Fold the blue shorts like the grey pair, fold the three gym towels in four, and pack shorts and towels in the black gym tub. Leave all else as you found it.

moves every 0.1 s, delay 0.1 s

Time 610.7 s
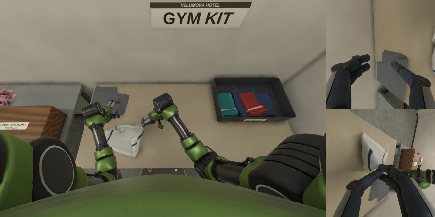C564 R472693319430568479435427480000t500496645i512504646m488500646e549653257 L423701350519564574489577437046t500532645i512469647m488469647e447654239 E500564

R516472506500521505500
R516473508501520505500
R515474509501520505500
R515474510502520505500m500480487
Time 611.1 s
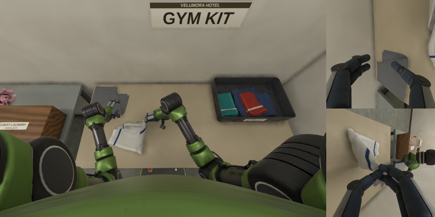C564 R477683322423564497436423496000t500497644i512504646m488498645e553654251 L423701350519564574489577437046t500532645i512469647m488469647e447654239 E500564

R514475511502521505500
R514475513502521505500
R513476514502521506500
R512476514502520506500
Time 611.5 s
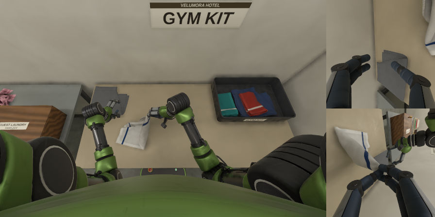C564 R482675327422560518441420509000t500498644i512504646m488498645e555654247 L423701350519564574489577437046t500532645i512469647m488469647e447654240 E500564

R511476515502520506500
R510476515501521505500
R508477516501521505500
R506477516502521505500
